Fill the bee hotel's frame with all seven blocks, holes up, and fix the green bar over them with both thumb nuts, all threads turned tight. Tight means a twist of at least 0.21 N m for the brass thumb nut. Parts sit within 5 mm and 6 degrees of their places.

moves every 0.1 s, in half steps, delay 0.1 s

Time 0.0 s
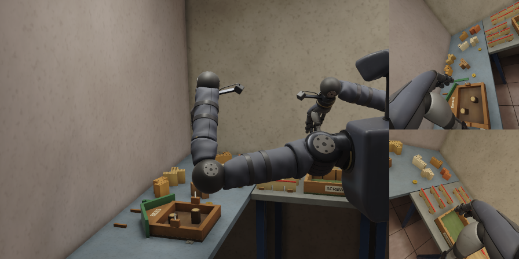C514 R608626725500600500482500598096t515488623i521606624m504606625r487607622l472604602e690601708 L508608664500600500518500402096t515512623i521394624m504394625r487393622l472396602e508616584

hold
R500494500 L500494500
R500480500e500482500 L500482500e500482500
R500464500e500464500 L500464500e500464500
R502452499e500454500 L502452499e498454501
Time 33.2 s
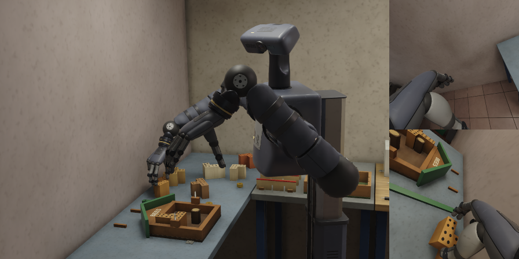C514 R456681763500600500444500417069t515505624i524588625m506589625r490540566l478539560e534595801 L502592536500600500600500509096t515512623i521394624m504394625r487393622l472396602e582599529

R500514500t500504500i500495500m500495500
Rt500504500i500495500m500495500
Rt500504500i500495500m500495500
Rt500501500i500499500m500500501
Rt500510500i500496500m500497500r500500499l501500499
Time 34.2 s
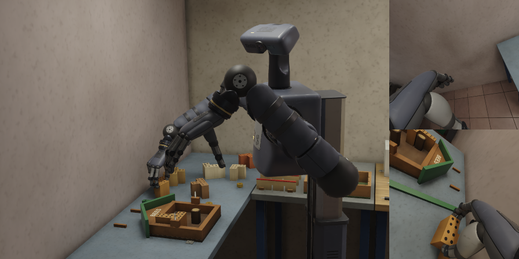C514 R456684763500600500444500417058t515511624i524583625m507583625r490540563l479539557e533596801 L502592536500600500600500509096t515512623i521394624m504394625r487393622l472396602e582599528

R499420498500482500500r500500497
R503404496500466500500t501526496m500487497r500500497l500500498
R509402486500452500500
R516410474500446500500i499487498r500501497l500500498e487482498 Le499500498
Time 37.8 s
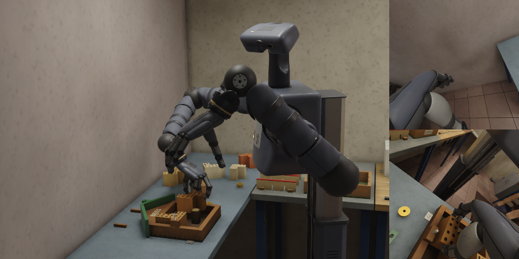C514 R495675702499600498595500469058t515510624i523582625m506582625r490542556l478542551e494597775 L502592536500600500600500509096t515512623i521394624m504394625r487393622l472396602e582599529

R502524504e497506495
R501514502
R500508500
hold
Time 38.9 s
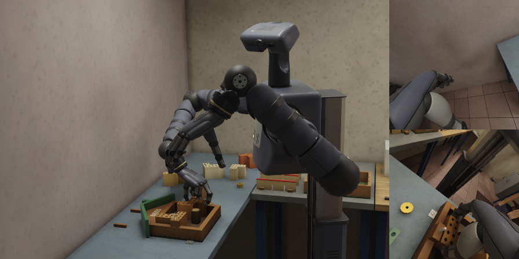C514 R495681702499600498595501469061t515507624i524583626m506583625r490542556l478542551e494599774 L502592536500600500600500509096t515512623i521394624m504394625r487393622l472396602e582598529

R503454528500496500500t500494500i500508500m500508500r500499502l500499501
R507460562502482499500t500494500i500508500m500508500r500497503l501497503
R511476594502468499500r500499506l501498505e540474542
R512490609502462499500r500499504
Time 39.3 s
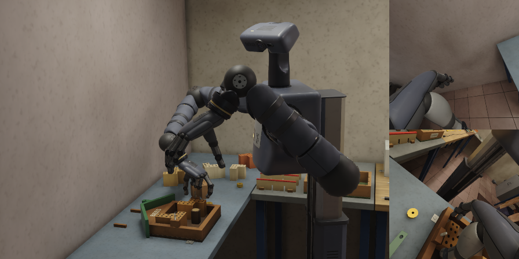C514 R496674709499600498597501475073t515502625i524590626m506590625r490541558l478541552e498596779 L502592536500600500600500509096t515512623i521394624m504394625r487393622l472396602e582598529

R511496612502460499500r500500503l500500502
R512500613502460499500r500500502l500500502
R514502612504460498500r500500502
R512504609504462500500t500501500r500500502e557494536
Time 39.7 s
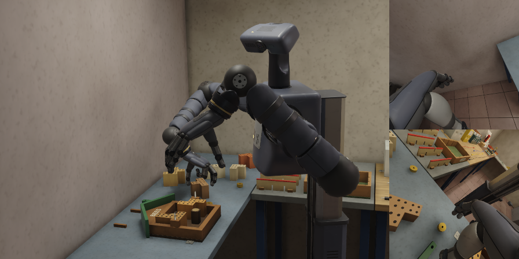C514 R498673733499600498600501503078t515500624i524593626m506593625r490540562l478539556e510593790 L502592536500600500600500508096t515512623i521394624m504394625r487393622l472396602e582599529

R512508600503464501500r500500502l500500502e554494530
R509516572502476499500r500500502
R504524543502488499500r500500502
R500518518l501500501
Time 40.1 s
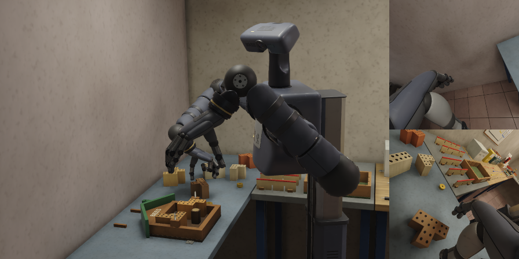C514 R501675753500600499596501527077t515501624i524593626m506593625r490540565l478539558e522592796 L502592536500600500600500508096t515512623i521394624m504394625r487393622l472396602e582599529

hold
R500500500
hold
Rt500504500i500497500m500496500
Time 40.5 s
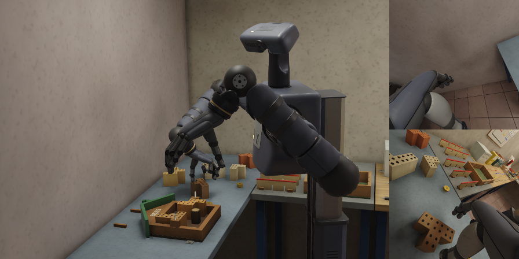C514 R501677755500600500596500529077t515501624i524593626m506593625r490540566l479539559e523593797 L502592536500600500600500509096t515512623i521394624m504394625r487393622l472396602e582599529

Rt500505500i500496500m500495500
R500502500i500496500m500495500
R500504500t500504500i500496500m500495500
R500504500t500504500i500496500m500495500
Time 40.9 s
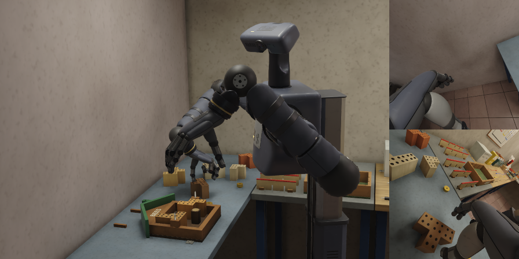C514 R501677755500600500596500529069t515505624i524589626m506589625r490540566l479539559e523593797 L502592536500600500600500509096t515512623i521394624m504394625r487393622l472396602e582599529

R500504500t500504500i500496500m500495500
Rt500504500i500496500m500495500
R500504500t500504500i500496500m500495500
Rt500504500i500496500m500495500
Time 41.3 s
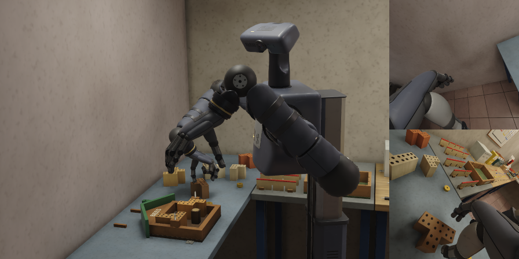C514 R501678755500600500596500528059t515509624i524585626m506583625r490540566l479539559e522593796 L502592536500600500600500509096t515512623i521394624m504394625r487393622l472396602e582599529

R500504500t500504500i500495500m500495500
Rt500504500i500495500m500495500
R500504500t500504500i500495500m500495500
R500504500t500504500i500495500m500495500
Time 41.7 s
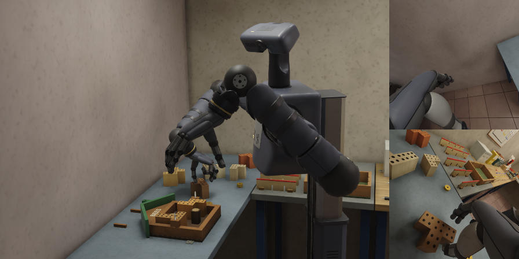C514 R501679755500600500596500528049t515514624i524579626m506577625r490540566l479539559e522593796 L502592536500600500600500509096t515512623i521394624m504394625r487393622l472396602e582599529

R500510500t500504500i500495500m500495500
R501516502t500504500i500494500m500495500
R501518502t500504500i500494500m500495500
R500518500t500504500i500494500m500495500
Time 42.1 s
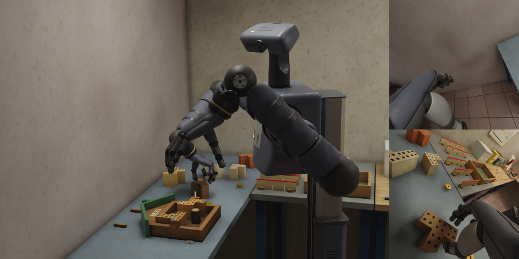C514 R501681756500600500596500529038t515519624i524573626m506571625r490540566l479539559e521594796 L502592536500600500600500509096t515512623i521394624m504394625r487393622l472396602e582599529

R502512499t500505500i500494500m500495500
R500506500t500505500i500494500m500494500
Rt500501500i500494500m500497500
Rt500505499i500497499m500498499
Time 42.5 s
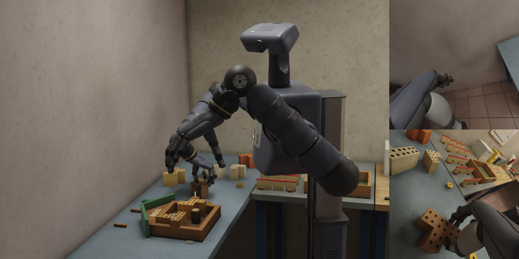C514 R501683756500600500596500529029t515522625i524566626m506565626r490540566l479539559e520595795 L502592536500600500600500509096t515512623i521394624m504394625r487393622l472396602e582599529

Rt501515497i499494498m500494497r500501498l500500499
Rt502525493i498491496m499490495r500500497l500500497
Rt502526492i498489496m499489495
R502494499t502526492i498487496m499488495r500500497
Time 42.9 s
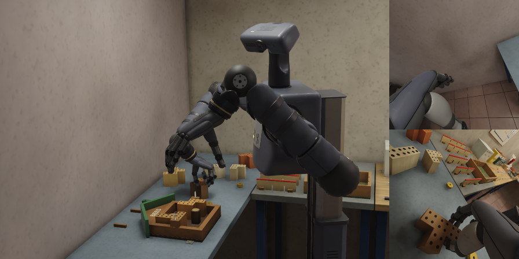C514 R501684756500600500596500528026t515523624i524565625m506564625r490540564l479539558e520595795 L502592536500600500600500509096t515512623i521394624m504394625r487393622l472396602e582599529

R502472499r500500497l501501498
R499444498500502500500l501501498
R500418491503508501500r500500497l501501498
R501402479503516501500l500500498
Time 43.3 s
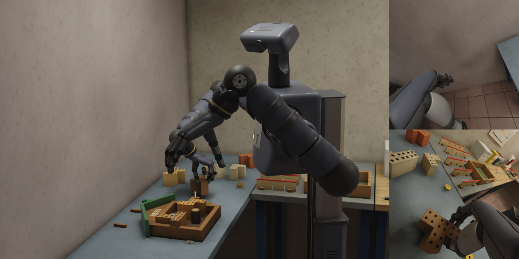C514 R501678755500600500596500528026t515524624i523565625m506564625r490540561l479540555e523593797 L502592536500600500600500509096t515512623i521394624m504394625r487393622l472396602e582599529

R501408454503522501500
R501426429502524499500r500501497l500500498e473476487
R501454407502522499500e446478474
R502478395502522499500e430484462
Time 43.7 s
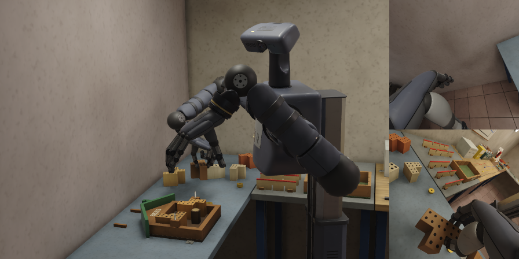C514 R501659746499600501599500514026t515524624i523565625m506564625r490540559l479540553e523589797 L502592536500600500600500509096t515512623i521394624m504394625r487393622l472396602e582599529

R503492390502524499500r499501499l500501499e423488452
R502498388500524500500e421488444
R502502388500524500500
R503504390500524500500r500502499l500501499
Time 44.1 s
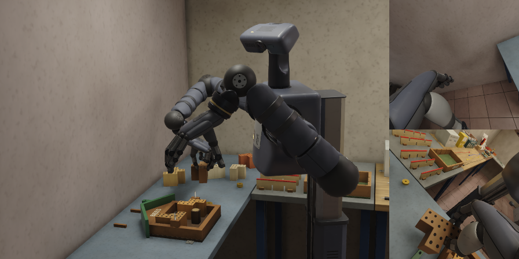C514 R502656723500600503600500497026t515524624i523565625m506564625r490541557l478541551e507586787 L502592536500600500600500509096t515512623i521394624m504394625r487393622l472396602e582598529

R503504390500524500500e433502429
R501506389500524500500e437500427
R502516395500522500500e443508426
R503528406500520500500e451518428
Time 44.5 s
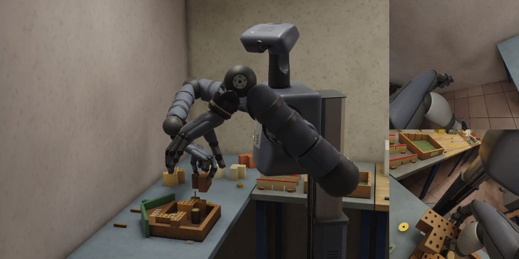C514 R502656700501600505598500480026t515524624i523565625m506564625r490543556l478542551e492586772 L502592536500600500600500509096t515512623i521394624m504394625r487393622l472396602e582599529

R502536438500514500500e469520453
R499534469498506501500
R499522489
hold
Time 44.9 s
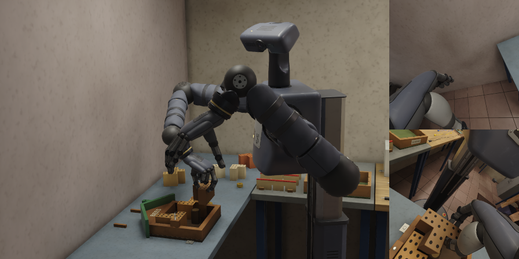C514 R503663686502600506595500470026t515524624i523565625m506564625r490543556l478542551e484589761 L502592536500600500600500509096t515512623i521394624m504394625r487393622l472396602e582598529

R500502500
hold
hold
hold
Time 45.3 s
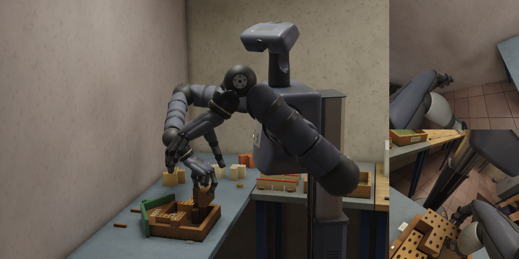C514 R503664686501600505595500470026t515524624i523565625m506564625r490543556l478542551e484590760 L502592536500600500600500509096t515512623i521394624m504394625r487393622l472396602e582598529

R503502501
R504506500500496500500
R504508500500494500500
R502510499
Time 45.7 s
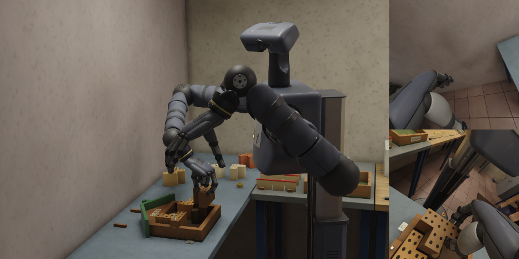C514 R503665686501600505596500471026t515524624i523565625m506564625r490543556l478542551e484591760 L502592536500600500600500509096t515512623i521394624m504394625r487393622l472396602e582598529

R500510500
R500510500
R500510500
R500510500
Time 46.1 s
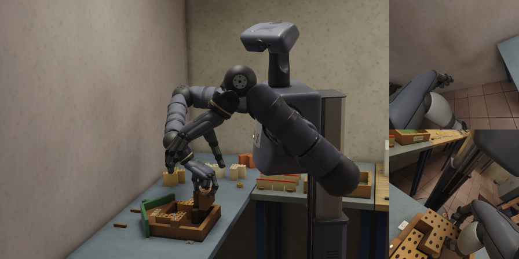C514 R503667685501600505596500473026t515524624i523565625m506564625r490543556l478542551e484592759 L502592536500600500600500509096t515512623i521394624m504394625r487393622l472396602e582598529

R500508500
R498508501
R496510500
R496510500
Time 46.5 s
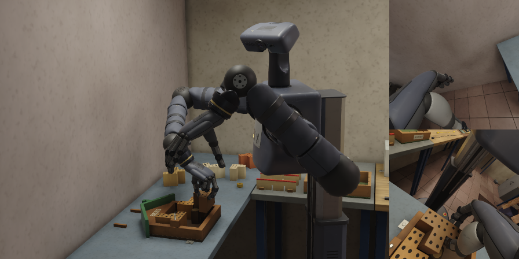C514 R503669685501600505596500472026t515524624i523565625m506564625r490543556l478542551e484593759 L502592536500600500600500509096t515512623i521394624m504394625r487393622l472396602e582598529

R497510499
R498510501
R500510500
R500510500
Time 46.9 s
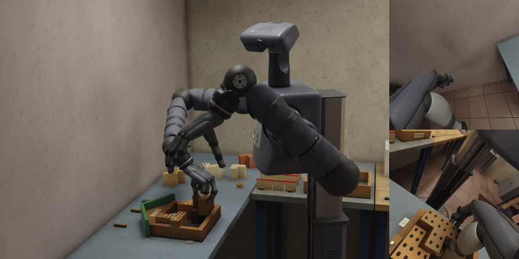C514 R502671685501600505596500472026t515524624i523565625m506564625r490543556l478542551e483595758 L502592536500600500600500509096t515512623i521394624m504394625r487393622l472396602e582598529

R500510500
R500510500
R500510500
R501510502
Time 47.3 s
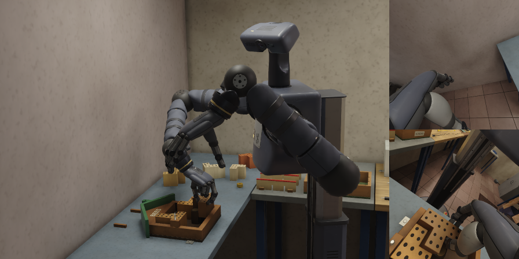C514 R502674685501600505596500472026t515524624i523565625m506564625r490543556l478542551e483596758 L502592536500600500600500509096t515512623i521394624m504394625r487393622l472396602e582598529

R501510502e498500496
R503510501e497498495
R503508501
R501508502
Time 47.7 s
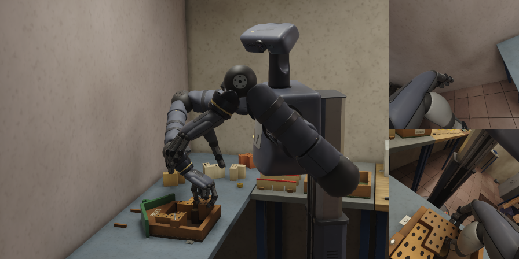C514 R503676686501600505596500472026t515524624i523565625m506564625r490543556l478542551e483597758 L502592536500600500600500509096t515512623i521394624m504394625r487393622l472396602e582599529

R501510502
R501510502
R501510502
R500510500
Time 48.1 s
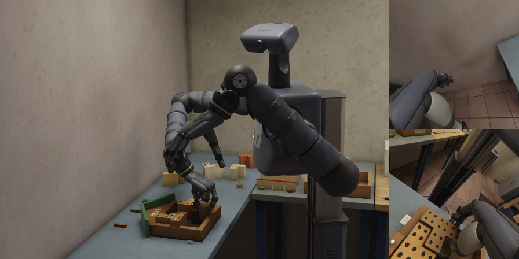C514 R503678686501600505596500472026t515524624i523565625m506564625r490543556l478542551e483598757 L502592536500600500600500509096t515512623i521394624m504394625r487393622l472396602e582599529

R500508500
hold
hold
R500502500t501514497i499493498m500493498
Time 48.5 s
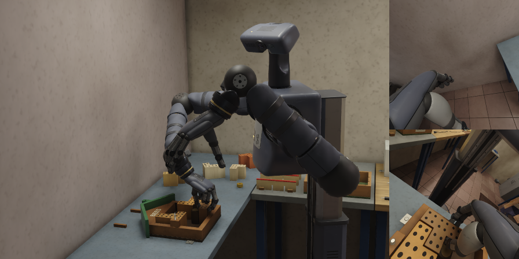C514 R503680686501600505596500473025t515524624i523565625m506564625r490543556l478542551e483599757 L502592536500600500600500509096t515512623i521394624m504394625r487393622l472396602e582599529

R500504500t500501500i500499500m500499500
R500502500t500499500i500501500m500501500
R500500500t500497500i500502500m500502500
R498488501t500496500i500503500m500503500
R498474501t500493500i500508500m500508500r500499502l500499501
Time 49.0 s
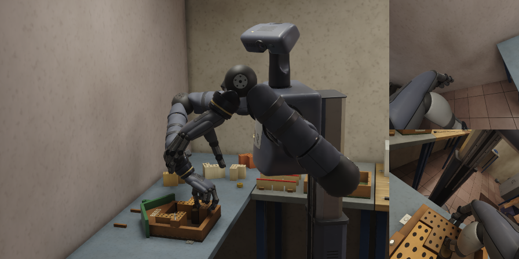C514 R503680686501600505596501472029t515522624i523567626m506566626r490543556l478542551e483599757 L502592536500600500600500509096t515512623i521394624m504394625r487393622l472396602e582599529

R500470500t500494500i500509500m500510500r500498504l500498504
R503474501t500497500r500497505l501497504
Rr500499506l501498505
R500496500
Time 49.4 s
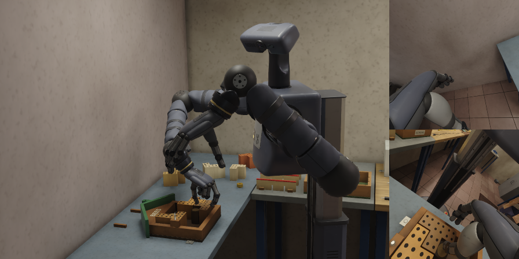C514 R503675686501600505596500473045t515516624i523576626m506576626r490541559l478540554e483596758 L502592536500600500600500509096t515512623i521394624m504394625r487393622l472396602e582599529

Rr500500504
Rl500500502
R500498500r500500502
R500492500r500500502l500500502e499488498 L500492500e500492500
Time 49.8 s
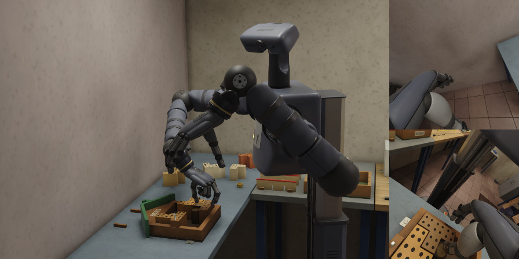C514 R503674686501600505596500472045t515516624i523576626m506577626r490540564l479539557e483596758 L502592536500600500600500509096t515512623i521394624m504394625r487393622l472396602e582599529

R500480500e499476498 L500480500e500480500
R500468500e500466500 L500468500e500468500
R501458502e501458502 L501456502e500458500
R501448502e501450502 L501446502e497450499
